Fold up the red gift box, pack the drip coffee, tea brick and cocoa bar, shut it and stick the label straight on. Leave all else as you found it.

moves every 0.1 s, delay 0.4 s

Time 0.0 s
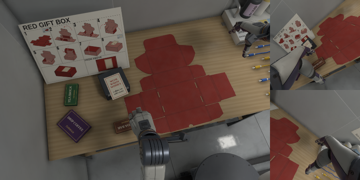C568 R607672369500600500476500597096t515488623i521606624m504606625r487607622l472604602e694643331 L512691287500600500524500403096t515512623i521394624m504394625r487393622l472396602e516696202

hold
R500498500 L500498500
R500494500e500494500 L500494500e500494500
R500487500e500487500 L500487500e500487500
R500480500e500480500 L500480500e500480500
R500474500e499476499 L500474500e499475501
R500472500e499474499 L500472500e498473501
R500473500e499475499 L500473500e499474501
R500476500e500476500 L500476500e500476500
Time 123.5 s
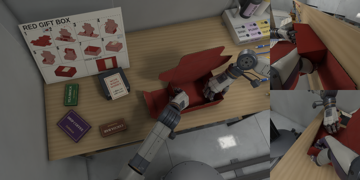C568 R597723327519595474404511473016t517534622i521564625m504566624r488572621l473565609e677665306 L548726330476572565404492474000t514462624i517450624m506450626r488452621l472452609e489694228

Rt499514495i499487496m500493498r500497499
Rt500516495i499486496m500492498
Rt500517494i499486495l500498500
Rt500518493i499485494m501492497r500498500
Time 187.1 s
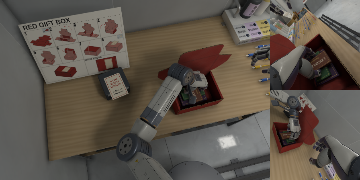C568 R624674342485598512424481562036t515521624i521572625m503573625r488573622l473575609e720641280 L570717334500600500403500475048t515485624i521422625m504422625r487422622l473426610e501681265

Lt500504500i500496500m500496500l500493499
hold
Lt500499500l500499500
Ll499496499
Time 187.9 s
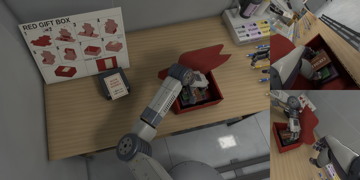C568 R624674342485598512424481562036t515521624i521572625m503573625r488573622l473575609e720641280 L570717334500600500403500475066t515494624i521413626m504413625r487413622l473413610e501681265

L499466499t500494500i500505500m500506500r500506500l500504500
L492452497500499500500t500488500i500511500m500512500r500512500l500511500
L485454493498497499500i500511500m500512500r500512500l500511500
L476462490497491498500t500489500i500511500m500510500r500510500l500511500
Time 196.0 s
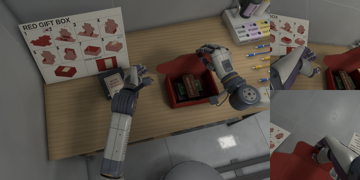C568 R563664351459558570485420558000t515540623i520555625m504552624r487550622l473555609e671655304 L515685338564569533545500411034t515477624i521428625m504429626r487428622l473426609e481671220

R501530502517496506500e495512492
R501530502517496506500
R501529504516496506500t503521491i501488495
R501528506513496505500t503517493i501492497m501494497r501495498
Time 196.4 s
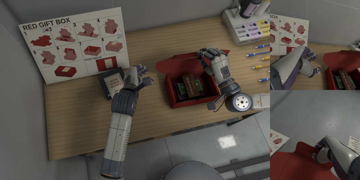C568 R564670351451538578489408538000t515541622i519554625m504553625r487551622l473555609e672661299 L515685338564569533546500411034t515477624i521428625m504429626r487428622l473426609e481671220

R501516504504498502500t501507498i500498499m501498499r500498499
R501503500493500499500t501501499i499502500m500500499r500500499l500501500
R501493496486502497500t501498499i499504500m500501499r500501499l500504500
R501488495485503496500t501501499i499501500m500499499r501498499l500501500
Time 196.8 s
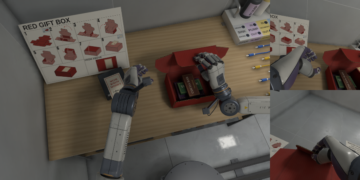C568 R563677352445516582495401516000t514538624i520551624m503553625r487553622l473555609e668665298 L515685338564569533546500411034t515477624i521428625m504429626r487428622l473426609e481671220

R502484493486503496500t500499500i499502500m500501500r501500500l500503500
R502482491486503496500t500492500i500510500m500511500r500513500l499510500
R503482489487503496500t500480501i501521501m500521501r499528500l499516501
R503481487487503495500t501483501m501517500r501522499l499514501e505493504
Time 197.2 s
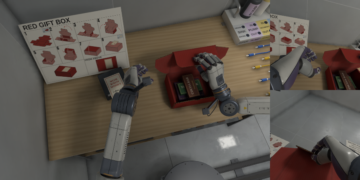C568 R564676351447526581492404526004t515536623i519554624m503555624r486555622l473557609e670665297 L515685338564569533545500411034t515477624i521428625m504429626r487428622l473426609e481671220

R504478485487504495500i501513501m501512500r501511499l500512500e504492506
R504475482485504494500i501505500l500508500e501491507
R504474480485503494500t500498500r500499500e497492507
R504475480486503494500l500502500e495492508
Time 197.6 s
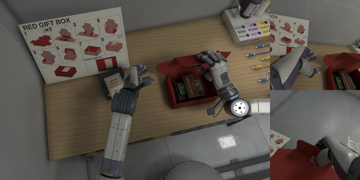C568 R565671347452542577489410542035t515522624i520571625m503572625r486577622l472571610e674663297 L515685338564569533545500411034t515477624i521428625m504429626r487428622l473426609e481671220

R502483486491502496500
hold
R500499499499500499500
hold
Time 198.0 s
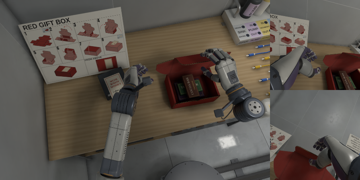C568 R567662340459559569485421559044t515518624i521576625m503576625r487577621l472579610e674660300 L515685338564570533545500411034t515477624i521428625m504429626r487428622l473426609e481671220

hold
hold
R514499509492501501500t500505500i500496500m501496500r500495500l500496500 L495500520500504500500
R528498517484502502500 L491500536500508500500
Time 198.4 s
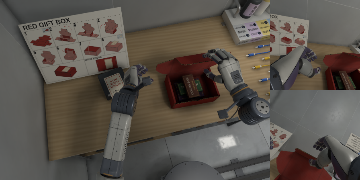C568 R567660338461563567483423562044t515517624i521576625m503576625r487577621l473578609e673659301 L515685338564570533545500411034t515477624i521428625m504429626r487428622l473426609e481671220

R539497523479502503500i500496500l500496500e538476500 L492499535500507500500
R540497523478502504500t500503500m500500501r500498500e539473499 L497500517
R540497521479502504500t501510498i500495499m500498500e539471498 L500500503
R538496519479502503500t500503500i500499500m500499500
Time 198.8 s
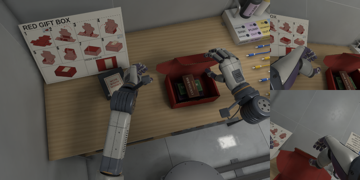C568 R571660340461568562485429569038t515520624i521574625m504574625r487574621l473576609e677657300 L513685344565569530541500409034t515477624i521428625m504429626r487428622l473426609e481669227

R537500520479501503500t500508498i500495499m500497499
R538503523479501503500t499495501i500502501m500499500
R541511524485501502500
R546517524491501501500m500501501
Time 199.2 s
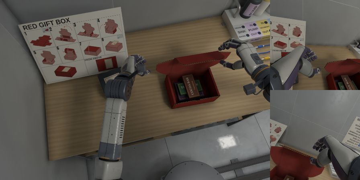C568 R586660347458580542490450586028t516528623i521569625m504572625r487572621l473574609e691647300 L513685348566570528539500408034t515477624i521428625m504429626r487428622l473426609e481669231

R548525524e534485475
R547530524
R539533522498501502500
R529531519495501505500
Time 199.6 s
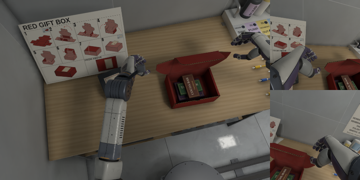C568 R601663355456586526492468594032t515524624i521571626m504571625r487572621l473574609e703639294 L513685348566570528539500408034t515477624i521428625m504429626r487428622l473426609e481669231

R516525514491502510500
R507520510488502514500
R500517507486502516500
R498517507485502516500
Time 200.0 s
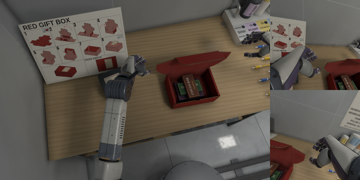C568 R616674363454586523494471596034t515523624i521571626m504572626r487572621l473574609e712636286 L513685348566570528539500408034t515477624i521428625m504429626r487428622l473426609e481668231

R496518506485502516500
R497517506486502515500
R497511504491502510500
R499504502
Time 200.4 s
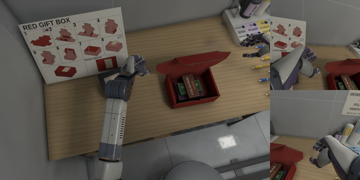C568 R617680365441580512499485599034t515523624i521571626m504572626r487572621l473574609e712637286 L513685348566570528539500408034t515477624i521428625m504429626r487428622l473426609e481668231

hold
hold
hold
hold
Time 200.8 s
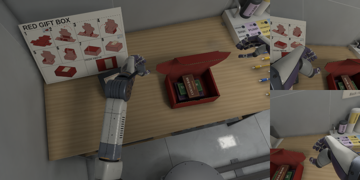C568 R615685367428570502503500600034t515523624i521571626m504572626r487572621l473574609e710638287 L513685348566570528539500408034t515477624i521428625m504429626r487428622l473426609e481668231

hold
L500501500
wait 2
R485500496500501500500t500504500i500494500m500494500r500496500l500496500 L515500502500498500500t500495500i500504500m500506499r500505500l500504500
R471500493500504500500e486517506 L530500503500496500500
R466501491500506500500t500504501i500494500m500494500r500495500l500496500 L535500503500494500500m500506499r500505500l500504500
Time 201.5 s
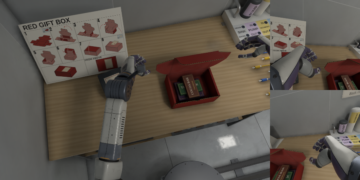C568 R615685367428570502503500600034t515523624i521571626m504572626r487572621l473574609e710638287 L513685348566570528539500408034t515477624i521428625m504429626r487428622l473426609e482668231

R474501493500508500500t500504501i500494500m500494500r500496500l500495500 L527500503500493500500t500496500i500504500m500505500r500505500l500505500
R480500494500508500500t500504500i500494500m500494500r500496500l500495500 L521501502500492500500t500496500i500504500m500504500r500505500l500505500
R482500493500508500500t500506500i501494500m500494500r500496500l500495500 L519500501500493500500t500496500i500504500m500504500r500505500l500505500
R488500496t500506500i501494500m500494500r500496500l500494500 L513500501500495500500t500496500i500504500m500505500r500505500l500505500
